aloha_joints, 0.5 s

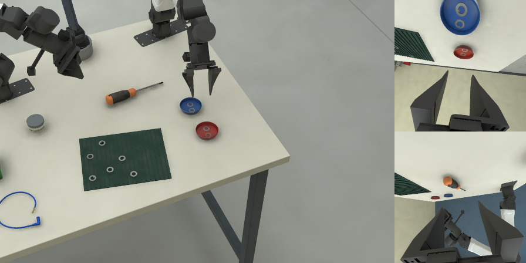R joints 50 -42 145 26 78 -16, 207 -85 121, 33 72 -61, -93 35 -8, 75. L joints 14 9 106 22 84 -6, 486 182 108, 63 -27 -73, 38 92 -1, 51. Camera 1582 -594 1398, -55 39 -74, 55 83 2
[0.237, 0.154, 1.852, 0.387, 1.458, -0.110, 0.67, 0.874, -0.732, 2.526, 0.451, 1.355, -0.271, 1.00]

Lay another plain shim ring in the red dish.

[0.235, 0.128, 1.868, 0.404, 1.458, -0.112, 0.67, 0.874, -0.732, 2.526, 0.451, 1.355, -0.271, 1.00]
